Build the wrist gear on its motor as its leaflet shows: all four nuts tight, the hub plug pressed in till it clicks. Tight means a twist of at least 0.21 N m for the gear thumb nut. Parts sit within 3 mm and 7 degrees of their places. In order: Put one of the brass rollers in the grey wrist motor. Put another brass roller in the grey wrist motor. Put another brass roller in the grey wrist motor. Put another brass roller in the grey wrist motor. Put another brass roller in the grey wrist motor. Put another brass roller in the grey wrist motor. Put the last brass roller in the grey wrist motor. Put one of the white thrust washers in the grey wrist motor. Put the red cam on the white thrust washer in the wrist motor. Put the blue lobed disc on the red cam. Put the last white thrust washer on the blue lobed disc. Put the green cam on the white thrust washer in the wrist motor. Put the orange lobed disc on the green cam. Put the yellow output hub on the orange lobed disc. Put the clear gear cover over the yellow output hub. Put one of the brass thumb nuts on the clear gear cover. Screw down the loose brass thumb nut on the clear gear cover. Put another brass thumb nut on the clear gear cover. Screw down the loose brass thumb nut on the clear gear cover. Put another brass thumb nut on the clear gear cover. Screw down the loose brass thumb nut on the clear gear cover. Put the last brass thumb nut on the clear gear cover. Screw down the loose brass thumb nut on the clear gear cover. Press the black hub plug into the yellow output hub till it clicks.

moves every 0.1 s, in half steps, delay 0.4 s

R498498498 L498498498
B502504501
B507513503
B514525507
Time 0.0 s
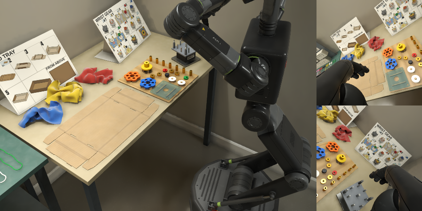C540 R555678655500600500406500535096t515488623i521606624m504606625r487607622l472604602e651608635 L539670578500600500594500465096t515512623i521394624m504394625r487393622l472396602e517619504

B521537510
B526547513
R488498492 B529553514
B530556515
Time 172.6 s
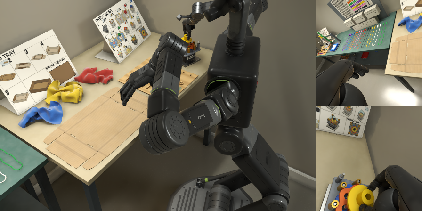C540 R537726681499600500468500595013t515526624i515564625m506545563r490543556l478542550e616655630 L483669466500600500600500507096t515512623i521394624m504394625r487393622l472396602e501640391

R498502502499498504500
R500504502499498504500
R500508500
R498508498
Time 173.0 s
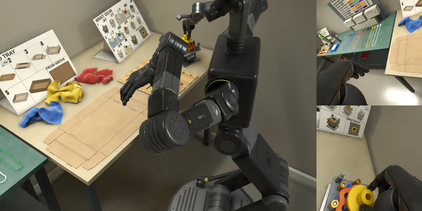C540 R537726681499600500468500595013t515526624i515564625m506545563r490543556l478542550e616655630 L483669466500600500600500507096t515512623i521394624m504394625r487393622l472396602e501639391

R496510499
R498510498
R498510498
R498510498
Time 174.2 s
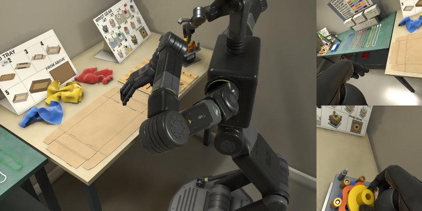C540 R537733681497600499467500594013t515526624i515563625m506545563r490543556l478542550e615656630 L483669466500600500600500507096t515512623i521394624m504394625r487393622l472396602e501639391

R496498499
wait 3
Rt501513497i502487496
R497496496t500503499i500497499
R497494496t500499500i500501500
R498492498t500499500i500501500
R495478495t500498500i500501500
R491466485500496498500t500498500i500502500
R480470455500488498500t500493500i500508500m500500502r500499502l500499501
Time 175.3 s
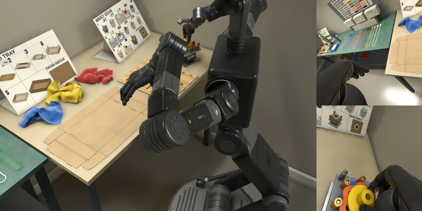C540 R537733681497600499467500594015t515525624i515565625m506545563r490543556l478542550e615656630 L483669466500600500600500507096t515512623i521394624m504394625r487393622l472396602e501639391

R467482421500482498500i500510499m500501504r500496504l501498505
R454494394500478500500t500496500i500509499m500498508r500499505l500499504
R450502383500476500500i500504500m500498508r500499503l501498504
R447510377500476498500i500499500m500499506r500501505l500499504e484520513
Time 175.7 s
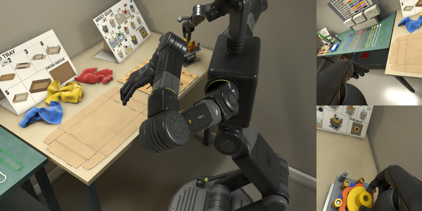C540 R535728678497600498464500593021t515522624i515570626m506545563r490543556l478542551e616655630 L483669466500600500600500507096t515512623i521394624m504394625r487393622l472396602e501640391

R447514377502478498500m500500503l501499504
R448518379500478498500m500500502l500500503
R450522379500478498500r500500502
R448526379500478500500l500500501
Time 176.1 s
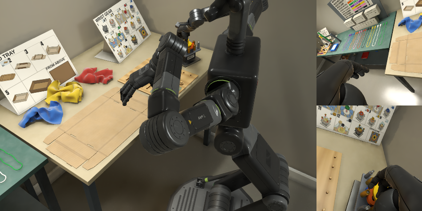C540 R527728658498600499451500587028t515518624i515578625m506543572r490541561l478539555e616654630 L483670466500600500600500507096t515512623i521394624m504394625r487393622l472396602e501640391

R447530377500476500500r500499501
R450536381500476498500r500499501
R451540385500478498500
R453550389500478498500
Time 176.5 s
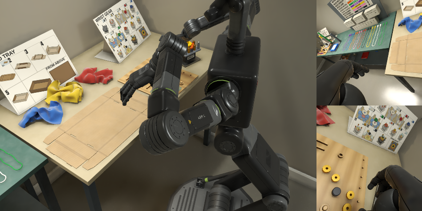C540 R518732633499600499438500578027t515518624i515576625m506543574r490541565l478539559e608661634 L483669466500600500600500507096t515512623i521394624m504394625r487393622l472396602e501639391

R457556398502478500500
R468562423502482500500e424570493
R479562449500488500500e448548491
R490538477e477524494
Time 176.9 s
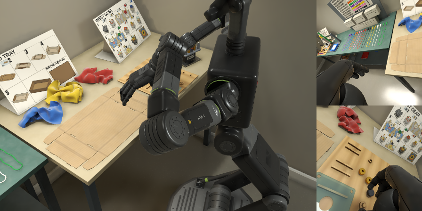C540 R508740609500600500426500567027t515518624i515576625m506543574r490540566l478539559e591674640 L483670466500600500600500507096t515512623i521394624m504394625r487393622l472396602e501639391

R499514492500498500500
hold
hold
hold
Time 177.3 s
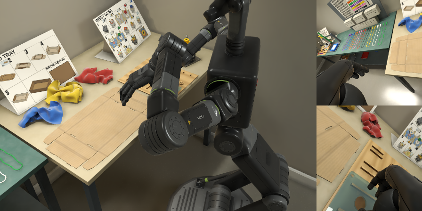C540 R502752594500600500419500559027t515518624i515576625m506543574r490540566l478539559e574690639 L482670466500600500600500507096t515512623i521394624m504394625r487393622l472396602e501640391

hold
hold
R498500502
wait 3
Rt500499500i500503500m500500501
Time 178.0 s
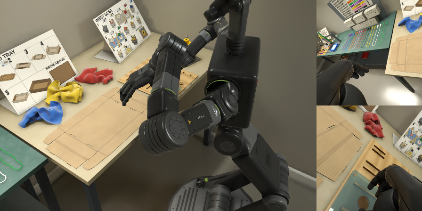C540 R502753594500600500419500559027t515518624i515576625m506543574r490540566l478539559e574690639 L483670466500600500600500507096t515512623i521394624m504394625r487393622l472396602e501639391

Rt500486501i501517499m499504512r500499505l501500501
Rt500466496i503533494m498527534r498509529l501499515
Rt498456488i505546484m497565538r495543547l497521541
Rt499463485i505535486m499579521r494575538l492563539
Rt499477486i504523487m500558502r496577511l489584509
Rt502489492i502509494m501527494r502551492l493566485
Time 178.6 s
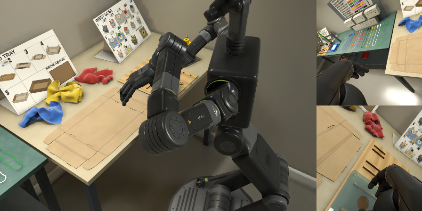C540 R502753595500600500419500559032t515515625i515580625m506543577r490540567l479539560e574690639 L483670466500600500600500507096t515512623i521394624m504394625r487393622l472396602e501639391

Rt502495495m500511495r504518493l498530480
Rt501498497r503510495l500508491
R500510500l500503496
R500530500
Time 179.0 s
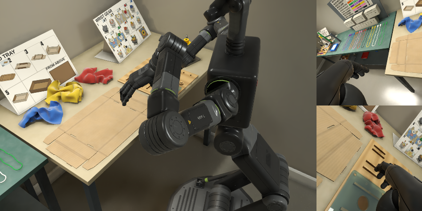C540 R502753595500600500419500559096t514469612i520626610m504620613r484606615l472594604e574690639 L483670466500600500600500507096t515512623i521394624m504394625r487393622l472396602e501639391

R502544500l500501499
R502544500
R500532500
hold
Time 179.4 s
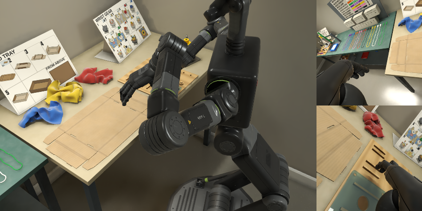C540 R502753595500600500419500559096t515464607i521630607m504630608r488630605l469624584e574690639 L483670466500600500600500507096t515512623i521394624m504394625r487393622l472396602e501639391

R500502500
hold
hold
Rt500502503i500497503m500497503r500497503l501498503
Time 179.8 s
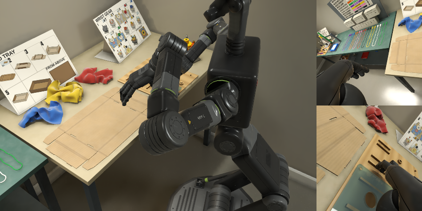C540 R502762595500600500419500559096t515464606i521630607m504630608r488631604l469625583e574694638 L483670466500600500600500507096t515512623i521394624m504394625r487393622l472396602e501640391

Rt500504505i500495505m500495505r500495505l502496505
Ri500495504r500495505
Rt500504503i500494505m500495504r500494505l501496504
Rt500503502i500494504m500494504r500494505l501496504
Rt500503502i500495504m500494504r500493504
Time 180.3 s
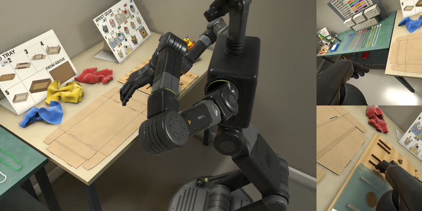C540 R503762595500600500419500559096t515465608i521629608m504629609r488630606l469624584e574694638 L483670466500600500600500507096t515512623i521394624m504394625r487393622l472396602e501639391

Rt500503502i500494504m500495504r500493504l501498502
Rt500503502i500495504m500495504r500494504l501497503
Rt500503502i500495504m500495504
Rt500503502i500497502m500495503r499496503l500497503
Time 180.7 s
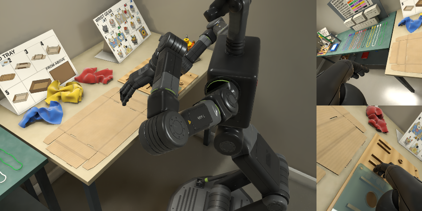C540 R503762595500600500419500559096t515470612i521621614m504622615r488622612l471619590e574694638 L483670466500600500600500507096t515512623i521394624m504394625r487393622l472396602e501639391

Rt500504502i500500499m500495503r499494503l500496503
Rt500505502i500500499r500494503l500496503
Rt500504502i500494503m500499500r500499500l500492506
Rt499507503i500491505m500497500r501498501
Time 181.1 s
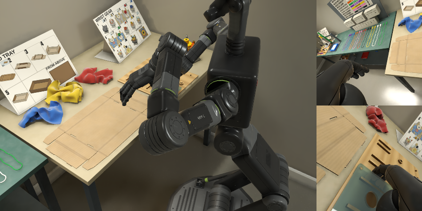C540 R502762595500600500419500559096t515474615i521617618m504616620r488615617l472615594e574694638 L483670466500600500600500507096t515512623i521394624m504394625r487393622l472396602e501639391

Rt499510503i500489505m500495500r501496501
Rt499509503m500494501
hold
Rt498508503
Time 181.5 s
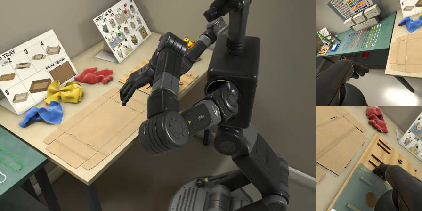C540 R503762595500600501419500559096t516477617i521616619m504615621r487615617l472608600e574694638 L483670466500600500600500507096t515512623i521394624m504394625r487393622l472396602e501639391

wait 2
R500498500
R500492500
R500476500
R501458504
R506438519500502500500
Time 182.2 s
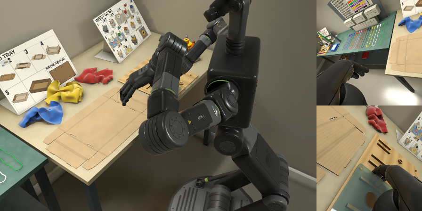C540 R503762595500600500419500559096t515478617i521615619m504615621r488614618l472606601e574694638 L483670466500600500600500507096t515512623i521394624m504394625r487393622l472396602e501640391

R513424538500504500500
R522420563500506500500t497508502i499491503
R531422582500508500500
R536432597500510500500
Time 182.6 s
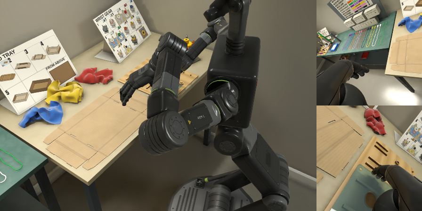C540 R503754596500600500419500559096t515478617i521615619m504614621r488614618l472606601e576690639 L482670466500600500600500507096t515512623i521394624m504394625r487393622l472396602e501640391

R539440605498510500500
R540452609500510500500
R542458610500508500500e587438466
R543464614500510500500
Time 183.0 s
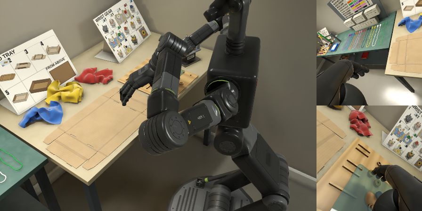C540 R509739612500600500423500563096t515478617i521615619m504615621r488614617l472606601e592673640 L483670466500600500600500507096t515512623i521394624m504394625r487393622l472396602e501639391

R543468616500510500500
R543476616502510500500t497506502i500491504m501494502
R543480616502510500500
R543484616500510500500
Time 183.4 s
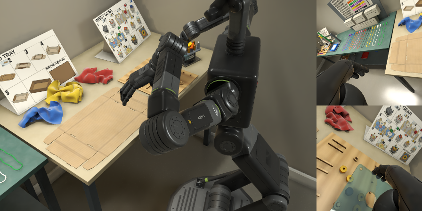C540 R518730635500600500427500568096t515478617i521615619m504615621r488614617l472606601e610660633 L483669466500600500600500507096t515512623i521394624m504394625r487393622l472396602e501639391

R540490611500510500500
R537496601502510500500
R532502586502508500500
R524512563502506500500
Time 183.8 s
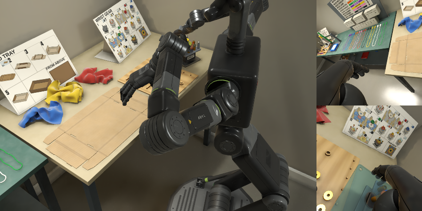C540 R527727658500600499432500573096t515478617i521615619m504614621r488614617l472606601e617653628 L483669466500600500600500507096t515512623i521394624m504394625r487393622l472396602e501639391

R513518538502506500500
R505512517
Rt498506502i499493503r500495502e500510502
R498498498
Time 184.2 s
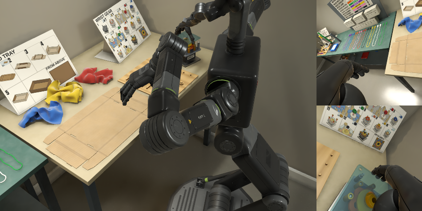C540 R533727675500600500435500576096t514477617i521615619m504614621r488614617l472606601e618652628 L483669466500600500600500507096t515512623i521394624m504394625r487393622l472396602e501639391

hold
hold
hold
hold
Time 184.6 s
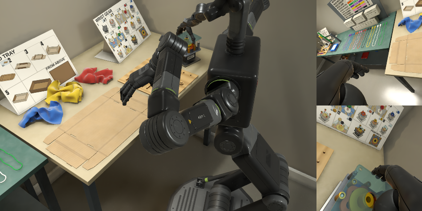C540 R535729679500600500437500578096t515477617i521615619m504614621r488614618l472606601e617654629 L483669466500600500600500507096t515512623i521394624m504394625r487393622l472396602e501639391

R495498497
hold
hold
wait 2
R496496499504498499500
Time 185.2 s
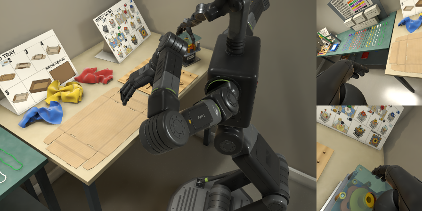C540 R534730679500600500437500578096t515477617i521615619m504614621r488614618l472606601e617654629 L483669466500600500600500507096t515512623i521394624m504394625r487393622l472396602e501639391

R494496499508496499500t499506502m500494501r500495502
R496498499
R498502498
R498504498
R498508498
R498510498
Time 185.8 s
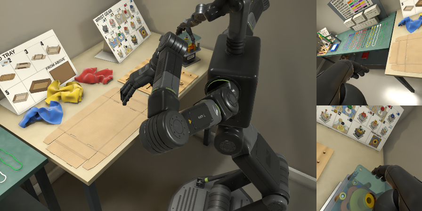C540 R534729679500600504436497577096t515477617i521615619m504614621r487614618l472606601e617654629 L483669466500600500600500507096t515512623i521394624m504394625r487393622l472396602e501639391

R498510498
R498510498
R498510498i500494502r501494502
R498510498
